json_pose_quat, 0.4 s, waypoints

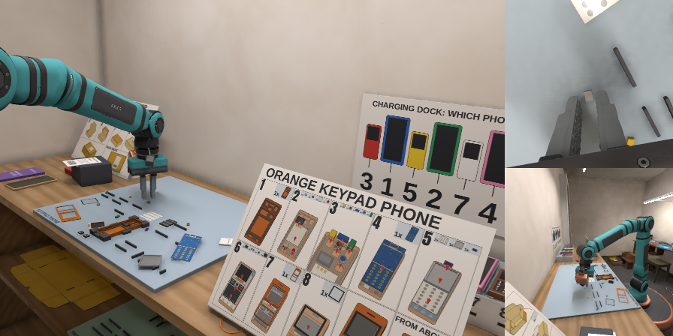R 655 192 41, 0 0 -100, -94 35 0, 16. Base. Camera -113 -776 496, 77 57 -28, 61 -79 5
{"arm": {"position": [0.655, 0.192, 0.041], "rotation": [0.000, -0.569, 0.823, 0.000], "gripper": 0.016}, "base": [0.000, 0.000, 0.000]}

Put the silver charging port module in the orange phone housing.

{"arm": {"position": [0.655, 0.191, 0.027], "rotation": [0.000, -0.570, 0.822, 0.000]}}
